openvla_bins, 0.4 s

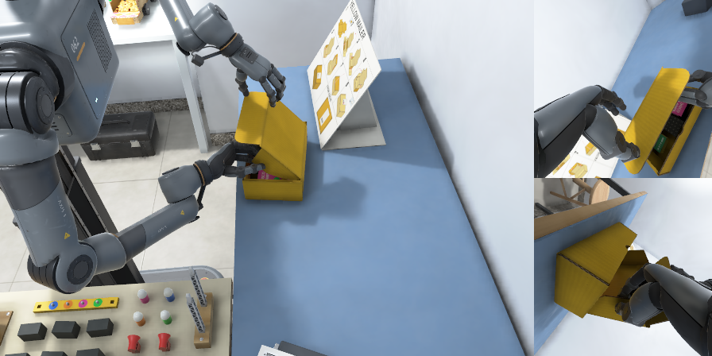R -17 -37 1159, 100 7 -5, 9 -74 67, 0, tips 18 39 121, 24 53 124, 6 52 123, -13 51 122. L -18 -215 1181, 17 56 81, -87 -31 39, 70, tips 17 -3 124, 27 -89 125, 6 -90 125, -16 -89 121. Base. Camera 932, -8 -68 -72

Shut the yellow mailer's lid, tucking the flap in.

128 128 128 128 128 128 0 128 128 128 128 128 128 128 128 128 128 128 128 121 168 96 99 82 110 185 128 128 128 128 128 128 128 128 128 128 128 128 128 128 128
